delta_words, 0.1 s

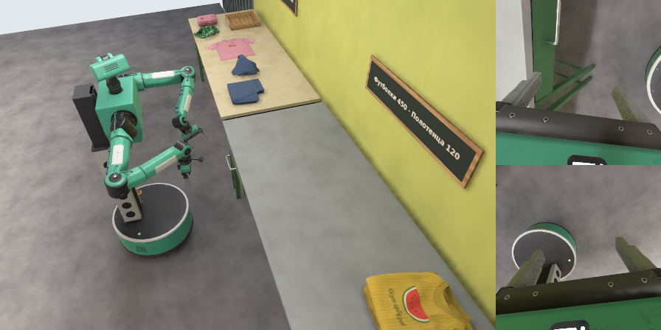R -409 1358 1397, -2 100 -1, 6 0 -100, 110. L -399 1433 1800, 46 88 10, -86 47 -19, 110. Base. Camera 2297, -4 68 74, 100 6 0

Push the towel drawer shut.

R right 0 L left 14 up 10 away 5 tipnear 1 tipleft 2 B500500500
